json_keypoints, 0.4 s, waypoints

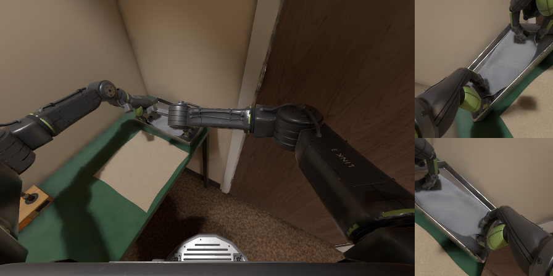R 547 76 30, 4 6 -100, 96 -27 2, 19, tips 15 30 124, 23 64 125, 7 64 125, -10 40 64, -22 39 58. L 620 260 27, 1 0 -100, -75 67 -1, 18, tips 15 -30 124, 23 -64 125, 6 -64 125, -10 -40 64, -22 -39 59. Base. Head 0 52. Camera 99 2 555, 61 0 -79, 0 -100 0
{"right": {"points": [542.0, 69.2, 149.2, 528.6, 81.7, 29.1, 565.6, 71.1, 30.0], "thumb": [14.8, 30.3, 124.2], "index": [23.4, 63.7, 124.9], "middle": [6.6, 64.0, 124.9], "ring": [-9.8, 40.5, 63.6], "little": [-21.6, 39.4, 58.0]}, "left": {"points": [619.1, 260.8, 146.7, 605.4, 273.1, 26.6, 634.1, 247.5, 26.8], "thumb": [15.1, -30.4, 124.0], "index": [23.4, -63.7, 125.2], "middle": [6.5, -63.9, 125.1], "ring": [-9.8, -40.3, 64.1], "little": [-21.5, -38.5, 59.2]}, "base": [0.0, 0.0, 0.000], "head": [0.001, 0.906]}

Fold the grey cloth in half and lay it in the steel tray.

{"right": {"points": [542.0, 69.3, 149.7, 528.9, 81.8, 29.5, 565.7, 71.3, 30.5], "thumb": [14.8, 30.4, 124.3], "index": [23.3, 63.7, 124.8], "middle": [6.1, 62.9, 124.9], "ring": [-9.8, 40.5, 65.6], "little": [-21.6, 39.3, 59.7]}, "left": {"points": [621.2, 260.1, 148.6, 607.4, 272.4, 28.5, 636.3, 246.7, 28.7], "thumb": [15.1, -30.1, 124.3], "index": [23.4, -63.6, 125.2], "middle": [6.5, -63.8, 125.1], "ring": [-9.8, -40.3, 65.3], "little": [-21.3, -38.6, 59.4]}, "base": [0.1, 0.0, 0.000], "head": [-0.001, 0.905]}
